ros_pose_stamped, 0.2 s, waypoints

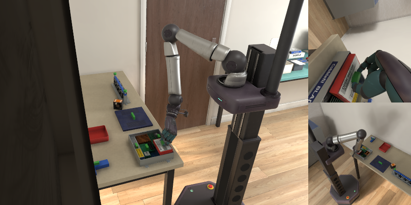R 394 -3 931, 57 4 -82, -7 100 0, 14, tips 15 27 124, 16 67 125, 6 45 63, -10 43 56, -22 42 51. Base. Camera 763 1017 1801, -25 -83 -50, -96 27 3
pose: {position: {x: 0.3942, y: -0.0028, z: 0.9312}, orientation: {x: -0.035, y: 0.954, z: 0.012, w: 0.299}}
gripper: {position: 0.0139}
thumb: {thumb_x: 0.0150, thumb_y: 0.0274, thumb_z: 0.1239}
index: {index_x: 0.0157, index_y: 0.0674, index_z: 0.1252}
middle: {middle_x: 0.0062, middle_y: 0.0452, middle_z: 0.0629}
ring: {ring_x: -0.0099, ring_y: 0.0428, ring_z: 0.0560}
little: {little_x: -0.0218, little_y: 0.0417, little_z: 0.0511}
base: {forward: 0.0000, left: 0.0000, turn_left: 0.000}

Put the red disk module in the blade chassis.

pose: {position: {x: 0.3935, y: -0.0025, z: 0.9247}, orientation: {x: -0.035, y: 0.954, z: 0.011, w: 0.299}}
gripper: {position: 0.0000}
thumb: {thumb_x: 0.0159, thumb_y: 0.0398, thumb_z: 0.1209}
index: {index_x: 0.0171, index_y: 0.0553, index_z: 0.1221}
middle: {middle_x: 0.0063, middle_y: 0.0444, middle_z: 0.0625}
ring: {ring_x: -0.0100, ring_y: 0.0431, ring_z: 0.0558}
little: {little_x: -0.0211, little_y: 0.0409, little_z: 0.0518}
